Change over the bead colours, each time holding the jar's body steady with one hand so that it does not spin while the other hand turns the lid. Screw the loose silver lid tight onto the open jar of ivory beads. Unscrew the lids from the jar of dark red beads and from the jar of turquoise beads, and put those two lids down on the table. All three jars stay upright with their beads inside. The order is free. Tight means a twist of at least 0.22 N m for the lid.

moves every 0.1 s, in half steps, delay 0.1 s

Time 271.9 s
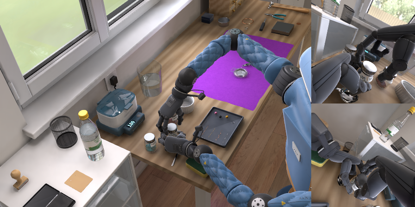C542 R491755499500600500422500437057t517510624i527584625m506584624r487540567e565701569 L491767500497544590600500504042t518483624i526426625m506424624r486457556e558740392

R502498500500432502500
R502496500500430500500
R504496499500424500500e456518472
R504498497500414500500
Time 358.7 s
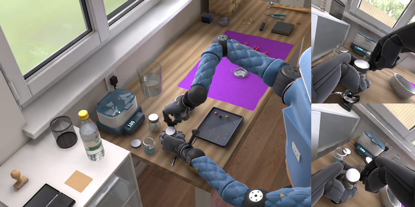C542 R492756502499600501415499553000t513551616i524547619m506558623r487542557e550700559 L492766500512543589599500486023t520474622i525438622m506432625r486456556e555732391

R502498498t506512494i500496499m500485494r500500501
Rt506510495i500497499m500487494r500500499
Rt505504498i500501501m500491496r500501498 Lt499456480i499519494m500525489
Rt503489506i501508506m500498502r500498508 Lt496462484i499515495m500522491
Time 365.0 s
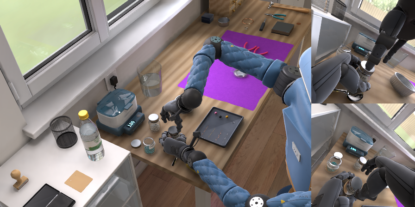C542 R492748496500600500440500580059t517509624i527584624m506584625r484585621e540694547 L493766497512544589599500486039t517480623i526426624m506423624r487459558e555734387

R500528490
R500520492
R501506496
R502498498
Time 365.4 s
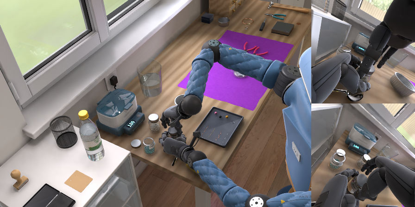C542 R492755495500600500440500580059t517509624i527584624m506584625r484585621e539697545 L493766497512544589599500486039t517480623i526426624m506423624r486458556e555734387

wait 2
Rt500505500i499495500m500495500r500495500
hold
Rt500505500i499495500m500495500r500495500
Rt500504500i500495500m500495500r500495500
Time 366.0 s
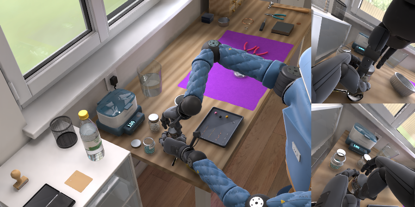C542 R491755495500600500440500580052t517512624i527581624m506581625r484581621e539697545 L493766497512544589599500486039t517480623i526426624m506423624r486458556e555734387

Rt500504500i500495500m500495500r500495500
Rt500504500i500495500m500495500r500495500
Rt500504500i500496500m500495500r500495500
Rt500504500i500495500m500499500r500495500
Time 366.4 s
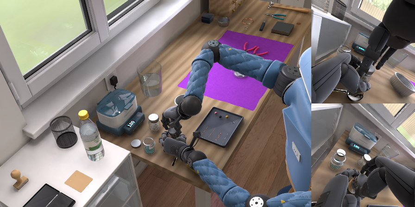C542 R492755495500600500440500580041t517517624i526575625m506575625r485575621e539697545 L493766497512544589599500486039t517480623i526426624m506423624r486458556e555734387

Rt500499500i500496500r500495500
Rt500509499i500496500m500496499r500495500
Rt502532491i499484496m500489497
Rt504542485i498478493m500486496
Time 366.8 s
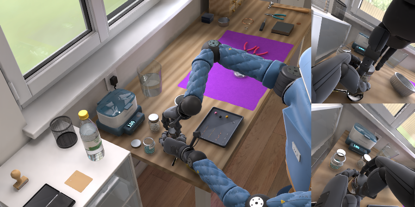C542 R491755495500600500440500580038t517518624i526572625m506574625r485569621e539697545 L493766497512544589599500486039t517480623i526426624m506423624r486458556e555734387

Rt504539486
Rt505539485i498476493m500483495r500498500
Rt505543481i498473491m500480494
Rt506548477i498471489m500479493
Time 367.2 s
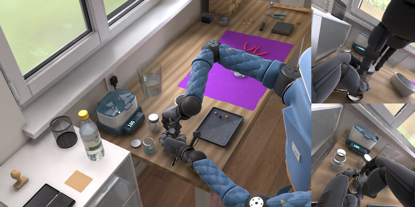C542 R491755495500600500440500580034t517522623i526571625m506575625r486566621e539697545 L493766497512544589599500486039t517480623i526426624m506423624r486458556e555734388

Rt507551473i497468487m500477492
R504500499m500477491
R504508499
R504510499500492500500m500476491
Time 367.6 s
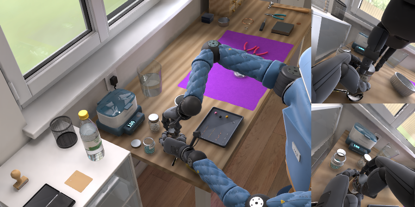C542 R491755494500600500440500580032t516524623i526570625m506575625r486566621e539697545 L493766497512544589599500487039t517480623i526426624m506423624r486458556e555734388

R504508501500480500500
R504508501500470500500
R506506501500468498500r501492497
R506506501500468498500e519498525
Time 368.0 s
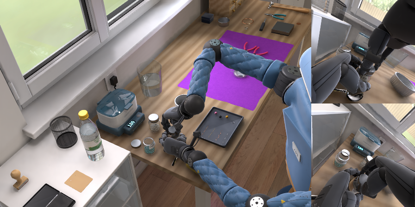C542 R491756494499600500428499570031t518524623i526569624m506575625r486565621e540698548 L493766497512544589599501487039t517480623i526426624m506423624r486458556e555735388

R504506501502466498500
R506506501502472498500m500476491r500497499
R506506501500486500500
Ri498473488r500494499
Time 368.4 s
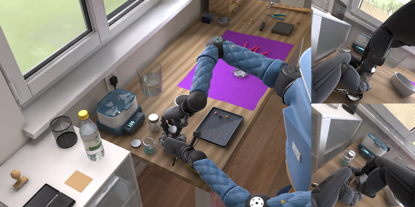C542 R492756494499600500416499554028t521526622i525567624m506574625r486564620e544698552 L493766497512544589599501487039t517481623i526426624m506423624r486458556e555735388

Rt502547475m500476490
hold
R505504503
R504504501502498498500t501547475i498474489m500476491r500495498
R504504499
R502504500
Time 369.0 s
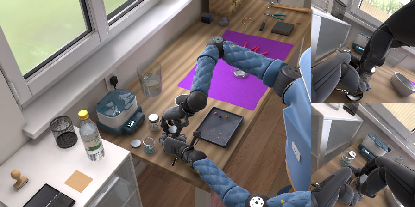C542 R491756494499600500415499553027t521526622i525566623m506574625r486564621e544698553 L493766497512544589599501487039t517481623i526426624m506423624r486458556e555735388

R502504500500498498500t501546475i498475489r501492497
R504504499500496500500
hold
Lt507448474r500499500
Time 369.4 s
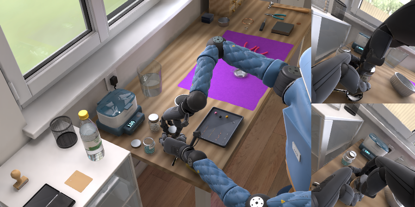C542 R491756493499600500415499552027t520526622i525565623m506574625r486565620e544698553 L493766497512544589599500487039t517481623i526426624m506423624r486458556e555735388

R504504501502496498500
Rt500546476i498476490
hold
hold
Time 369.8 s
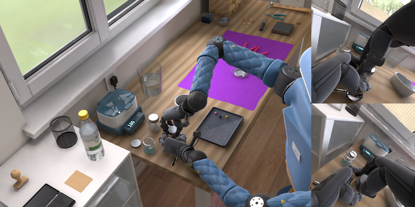C542 R491756493499600500414499551027t520526622i525565623m506574625r486565620e544698553 L493766497512544589599500487039t517481623i526426624m506423624r486457556e555735388

R504504499500496500500
hold
R504504499502494498500t499546476
R504504499502494498500
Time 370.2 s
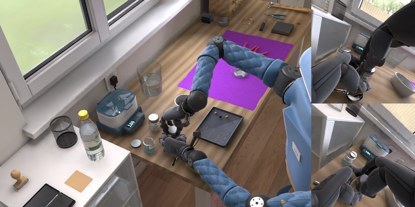C542 R491756493499600500413499550027t520526622i525565623m506574625r486565620e545698553 L493766497511544589599500487039t517481623i526426624m506423624r486457556e555735388

R504504499500494500500
R504504499500494500500
hold
R504504499502494498500
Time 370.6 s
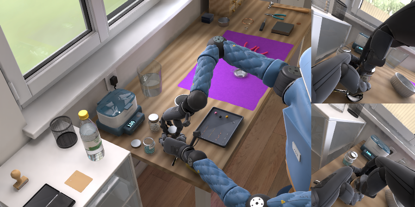C542 R491756493499600500412499548027t520526622i525565623m506574625r486565620e545698553 L493766497511544589599500487039t517481623i526427624m506424624r486457556e555735388

R506504499502492498500t498546475m500475490
hold
R506504501500494500500
R506504501500492500500
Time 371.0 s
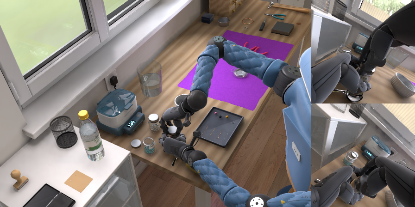C542 R491756493499600500411499546027t519526622i525565623m506574625r486565620e545698553 L492766497511544589599501488039t518481623i526427624m506424624r486457556e555735388

hold
R506504499500492498500t497546476
hold
R506504501502494500500
